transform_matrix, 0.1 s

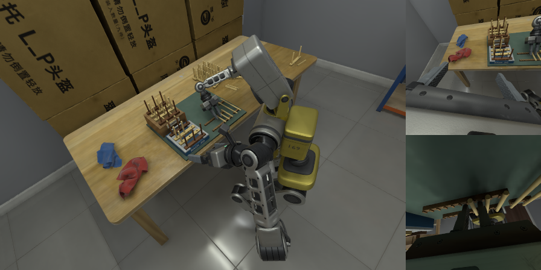R 387 -139 32, -60 23 -76, -36 -93 0, 20. L 205 335 347, 85 -16 -50, -37 -86 -36, 110. Base. Camera -46 695 912, 38 -56 -74, -89 -43 -13
right matrix: 0.711 -0.365 -0.602 0.387 -0.280 -0.931 0.234 -0.139 -0.645 0.003 -0.764 0.032; gripper: 0.020
left matrix: 0.367 -0.370 0.854 0.205 -0.492 -0.856 -0.159 0.335 0.789 -0.361 -0.496 0.347; gripper: 0.110
base: 0.000 0.000 0.000

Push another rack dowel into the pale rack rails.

right gripper: 0.000
